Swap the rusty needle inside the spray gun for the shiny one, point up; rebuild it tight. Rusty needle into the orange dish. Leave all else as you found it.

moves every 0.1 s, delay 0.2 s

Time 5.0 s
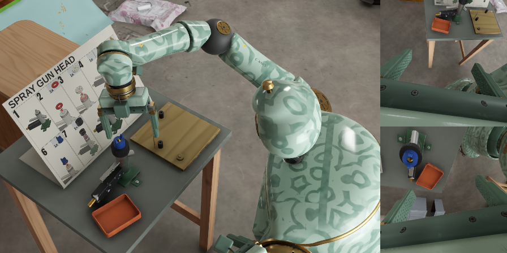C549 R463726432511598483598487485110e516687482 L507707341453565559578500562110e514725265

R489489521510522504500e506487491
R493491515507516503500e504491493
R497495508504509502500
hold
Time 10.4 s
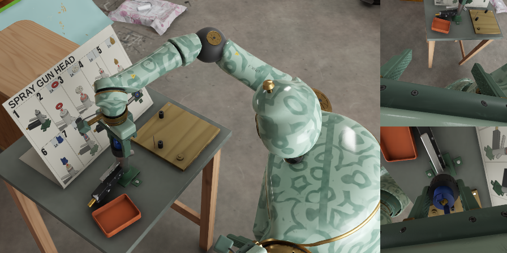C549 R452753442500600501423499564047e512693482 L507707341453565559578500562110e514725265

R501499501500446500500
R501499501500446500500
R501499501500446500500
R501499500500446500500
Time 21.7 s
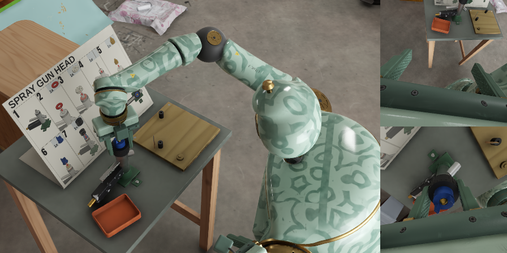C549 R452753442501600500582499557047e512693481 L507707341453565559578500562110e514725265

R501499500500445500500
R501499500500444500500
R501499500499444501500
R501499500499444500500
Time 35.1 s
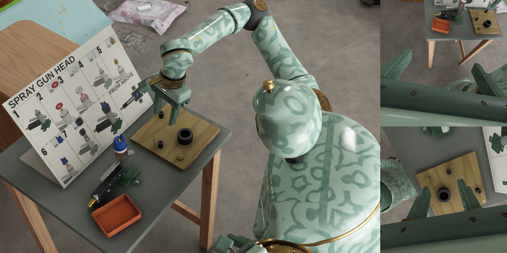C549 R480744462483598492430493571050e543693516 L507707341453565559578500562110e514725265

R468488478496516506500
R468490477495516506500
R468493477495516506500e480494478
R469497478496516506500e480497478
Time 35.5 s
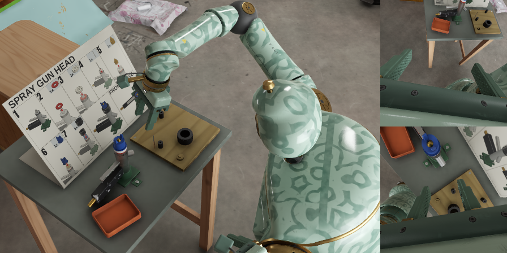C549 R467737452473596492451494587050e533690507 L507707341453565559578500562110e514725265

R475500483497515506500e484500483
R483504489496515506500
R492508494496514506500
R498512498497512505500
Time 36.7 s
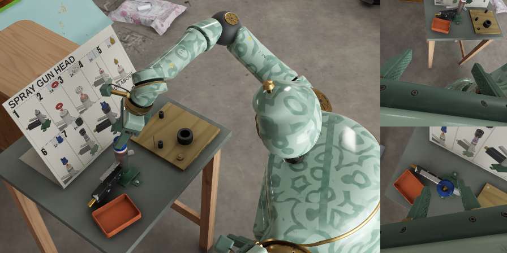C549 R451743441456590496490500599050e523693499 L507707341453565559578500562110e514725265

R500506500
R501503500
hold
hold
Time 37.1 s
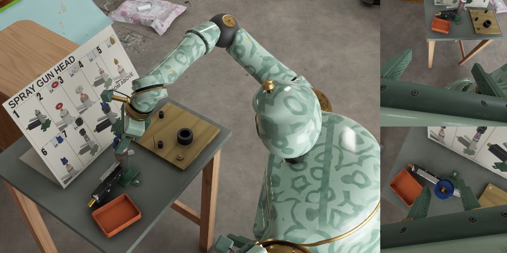C549 R451747441456590496490500599050e522695499 L507707341453565559578500562110e514725265

R500499500500501500471
hold
hold
hold
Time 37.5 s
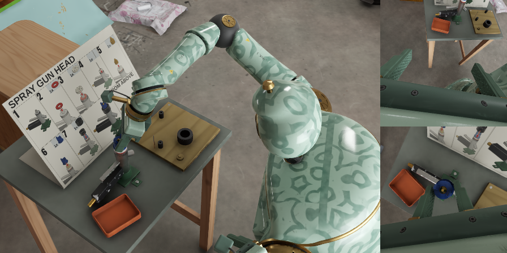C549 R451747441456590496491500600029e522695499 L507707341453565559578500562110e514725265

R501498500
R501492500
R501484500
R501477500
R501474501500501500500
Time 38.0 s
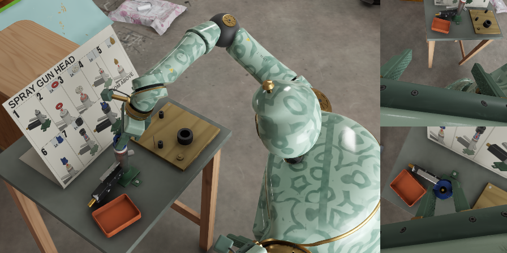C549 R451745442456590496491500600029e522694499 L507707341453565559578500562110e514725265

R504479506500503500500
R508487512501505500500
R515497522500507500500
R521506532500507500500
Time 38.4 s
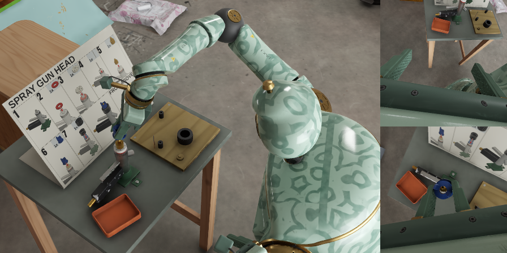C549 R452736443456590498494500600029e525690498 L507707341453565559578500562110e514725265

R524514538500507500500
R526520540500508499500
R526526539500508499500
R525529537501508499500
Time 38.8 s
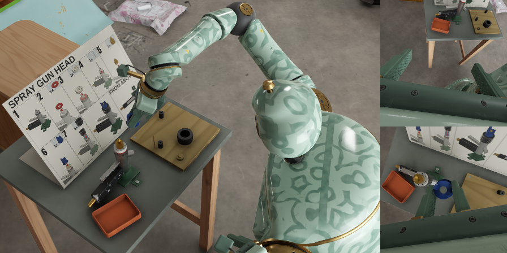C549 R461739457456590502505500600029e533691508 L507707341453565559578500562110e514725265

R523532535501508500500e527515521
R521535533500508500500
R519538529500507500500
R516541524500507499500
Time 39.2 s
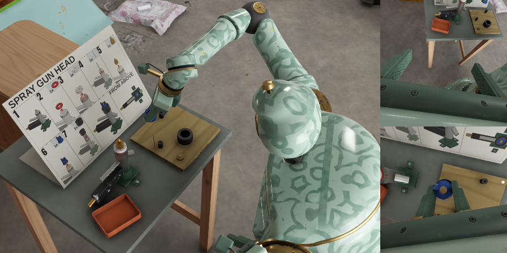C549 R471753474456590508516500599029e545698519 L507707341453565559578500562110e514725265

R511540516500507499500
R506535509501506500500
R503527504
R501520501500501500500
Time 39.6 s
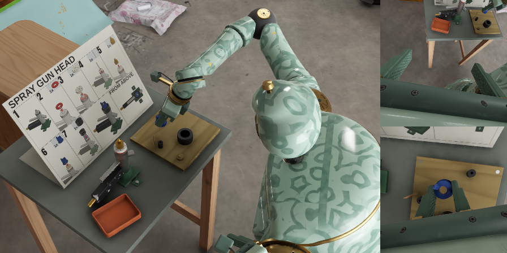C549 R477770483458590512527500596029e552708525 L507707341453565559578500562110e515725265

R501512500
R500507500
hold
hold
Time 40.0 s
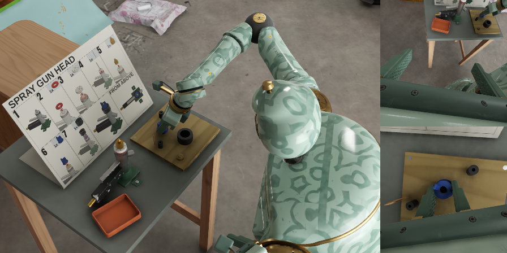C549 R477778483458590513528499596029e551712526 L507707341453565559578500562110e515725265

hold
R501500500500500500517
hold
hold
hold
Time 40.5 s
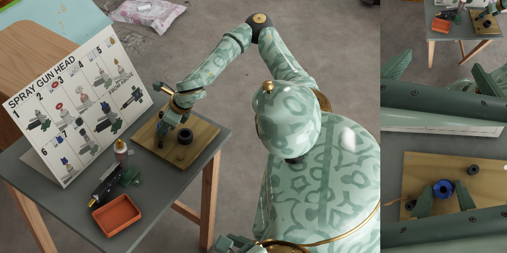C549 R478779483458590513528500596046e551713526 L507707341453565559578500562110e515725265

R500494500
R500484500
R500473499499502499500e503484498
R500463498498505498500
R498458495497508497496
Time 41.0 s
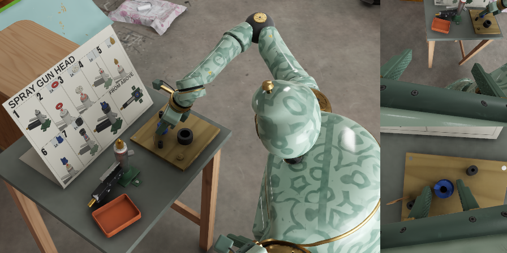C549 R477776484458590513529500596046e552712526 L507707341453565559578500562110e515725265

R495458491496511496500
R491459485496513495500
R488462480495514495500
R486466475495515495500
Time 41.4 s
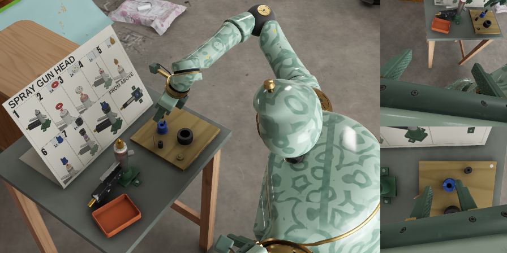C549 R476759481464592513539502592042e550703523 L507707341453565559578500562110e514725265

R483470472495515495500
R481474469495515494500
R480479467494516494500
R479483465494516495500
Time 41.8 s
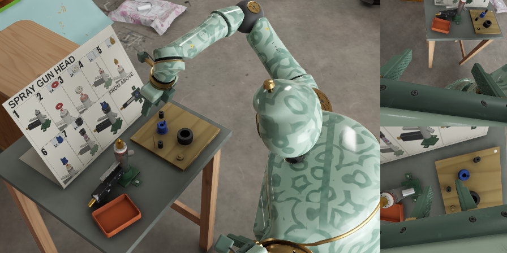C549 R470744471474596514559505581042e538693513 L507707341453565559578500562110e514725265

R478487464495515495500
R478492464495515495500
R478497465494515495500
R481502471494515495500
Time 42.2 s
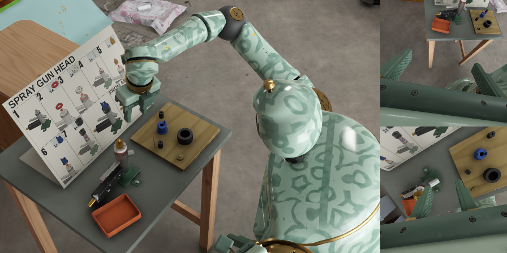C549 R461736456486598511577504564042e524688497 L507707341453565559578500562110e514725265

R487507479495514496500
R493510488495513496500
R498513495495513496500
R499511499497522497500
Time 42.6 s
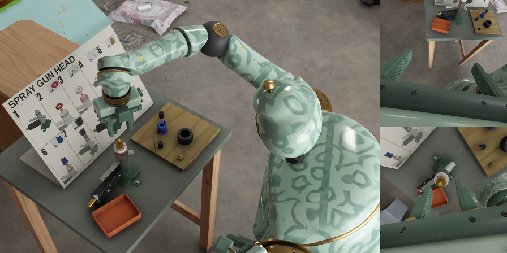C549 R453737443496600505590502544042e514690482 L507707341453565559578500562110e514725265

R500505501499539499500
R501500500500551500500
R501499500500555500500
R500500500500556500500
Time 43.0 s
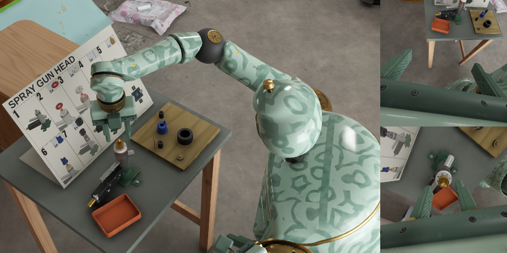C549 R452741442501600501600499508042e512694481 L507707341453565559578500562110e514725265

R500500501500556500500
R501499500500543500500
R501499500500521500500
hold
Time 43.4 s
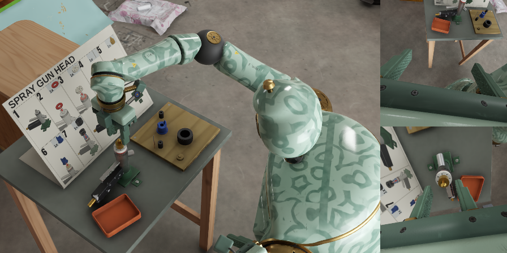C549 R452741442501600500573500432042e511695482 L507707341453565559578500562110e514725265

hold
R501503500500506500500
R501507500500513500500
R500510500500516500500
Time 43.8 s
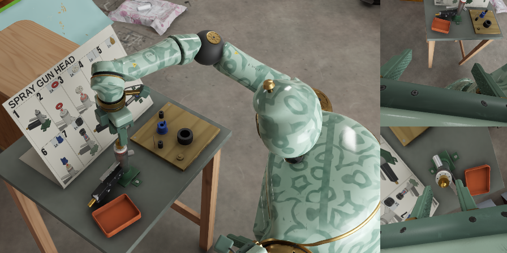C549 R452741442501600500559500419042e511696482 L507707341453565559578500562110e514725265

R500510500500516501500
R500509500500516501500
R501508500500515500500e499504502
R501508500500510500500e499502501
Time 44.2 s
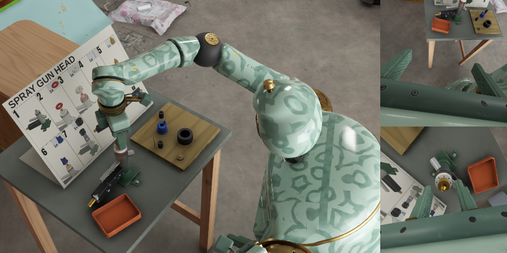C549 R452745442500600500540500408042e511699483 L507707341453565559578500562110e514725265

R500506500500504500500
R501502500500501500500
hold
hold
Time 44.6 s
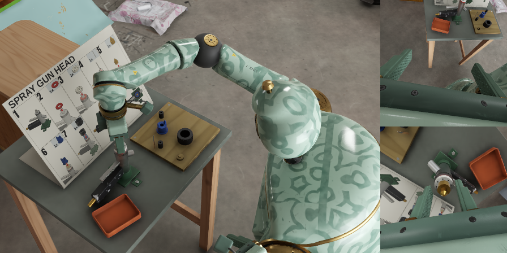C549 R452748442500600500526500403042e511700484 L507707341453565559578500562110e515725265

R500500500500500500466
hold
hold
hold
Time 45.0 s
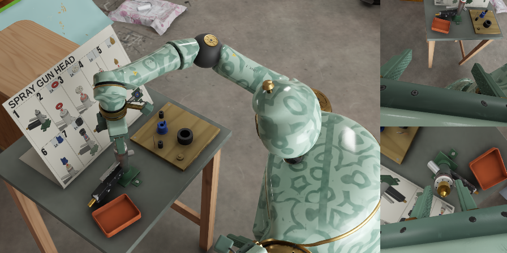C549 R452749442500600500525500403041e510700484 L507707341453565559578500562110e514725265

R501499500500496500500
R501499500500477500500
R501499500500456500500
R500499500500447500500
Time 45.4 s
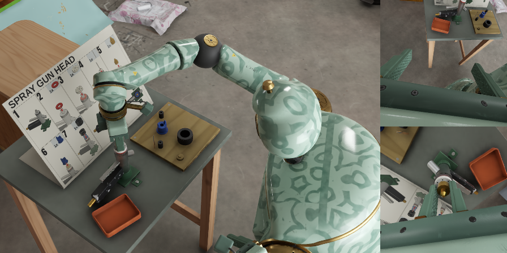C549 R452749441500600500527500404022e510700484 L507707341453565559578500562110e514725265

R500499500500445500500
R500499500500444501500
R500499500500445501500
R501499499500445500500
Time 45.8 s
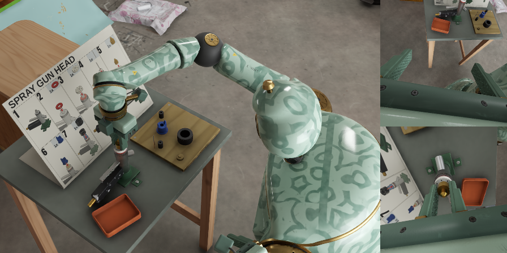C549 R452749442501600500585500447021e511698484 L507707341453565559578500562110e514725265

R501499499500445500500
R501499499500445500500
R501499499500445500500
R501499499499445500500
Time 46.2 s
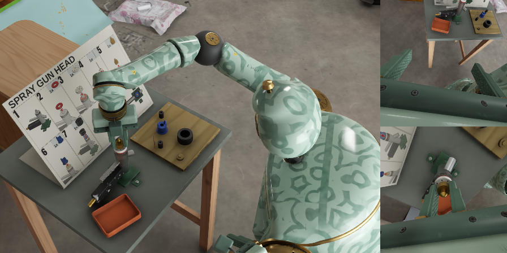C549 R452749442501600501596499526021e511697483 L507707341453565559578500562110e514725265

R501499499499445500500
R501499499500445500500
R501499499500445500500
R501499499499445500500
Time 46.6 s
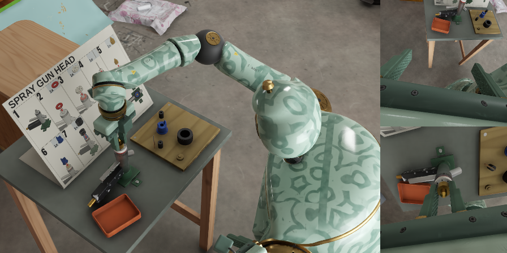C549 R452749442501600501546499589021e512695482 L507707341453565559578500562110e514725265

R501499500499445500500
R501499500499445500500
R501499500499445500500
R501499500499445500500
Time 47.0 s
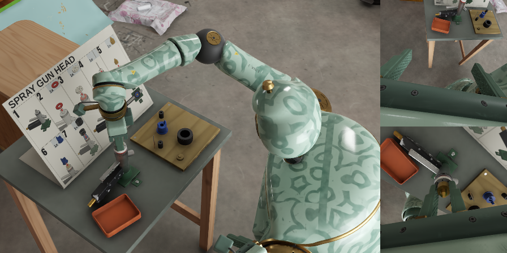C549 R452749441501600501466499594021e512694482 L507707341453565559578500562110e514725265

R501499500499445500500
R501500500500445500500
R501500500500445500500
R501500500500445500500
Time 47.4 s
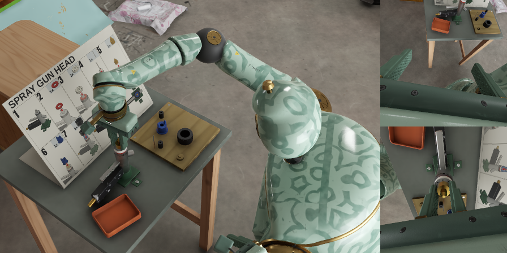C549 R452749441500600501407500538021e512694482 L507707341453565559578500562110e514725265

R501500500500445500500
R501500500500445500500
R500500500500445500500
R500500500500445500500
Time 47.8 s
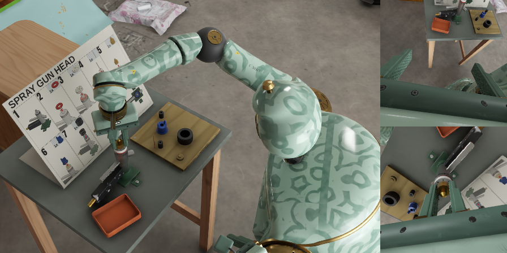C549 R452749441500600501409501458021e512693482 L507707341453565559578500562110e514725265

R500500500500448500500
R500500500500468500500
R500500500500489500500
hold
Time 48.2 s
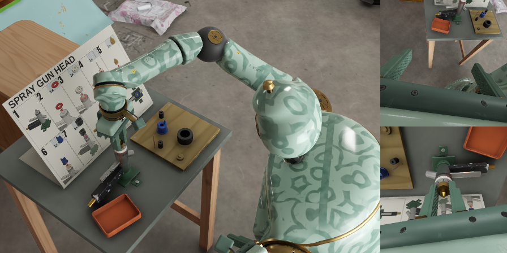C549 R452748442500600501468501405021e513692482 L507707341453565559578500562110e514725265

hold
R500500500500500500510
hold
hold
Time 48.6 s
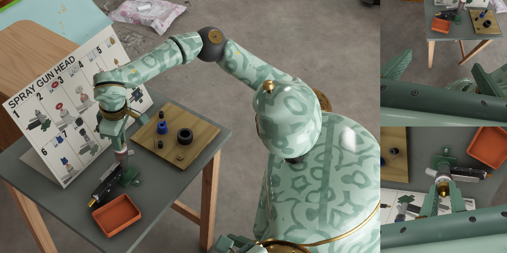C549 R452748442500600501477501403021e513692481 L507707341453565559578500562110e514725265

hold
R501499500500504500500
R501499500500523500500
R501499500500544500500
R501499500500553500500
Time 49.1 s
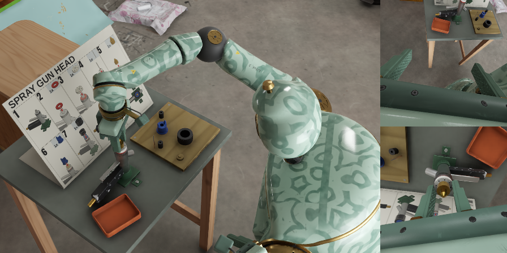C549 R452749441500600501475501403031e513693481 L507707341453565559578500562110e514725265

R500499500500555500500
R500500500500555500500
R501500500500555500500
R501499500500555500500
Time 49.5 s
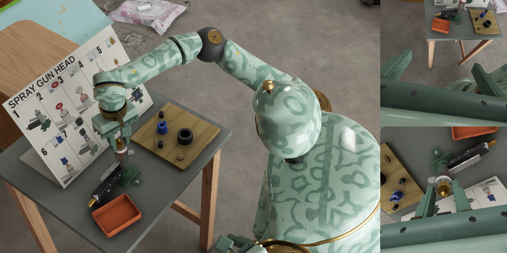C549 R452748442501600501417501444031e512693482 L507707341453565559578500562110e514725265

R501499500500556500500
R500499500500555500500
R500499500500555500500
R501499500500555500500
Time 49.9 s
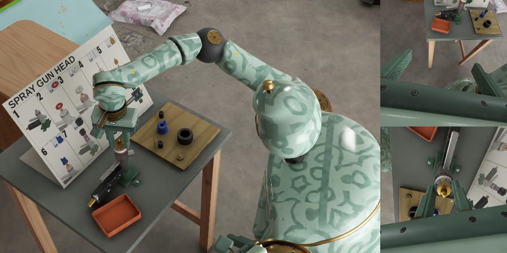C549 R452748441501600501403501524031e512694482 L507707341453565559578500562110e514725265

R501500500500555500500
R501500500500555500500
R501500500500556500500
R500499500501556500500
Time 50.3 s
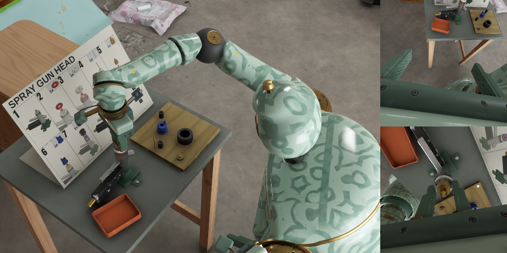C549 R452748441501600500452500588031e512694482 L507707341453565559578500562110e514725265

R500499500501555500500
R501499500500555500500
R501500500500555500500
R500500501500556500500
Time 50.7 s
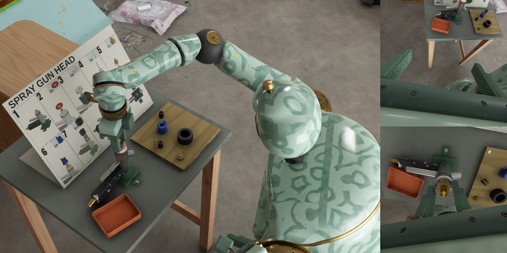C549 R452748441500600501533499594031e512695482 L507707341453565559578500562110e514725265

R500499500500556500500
R501499500500555500500
R501499500500551500500
R501500500500532500500
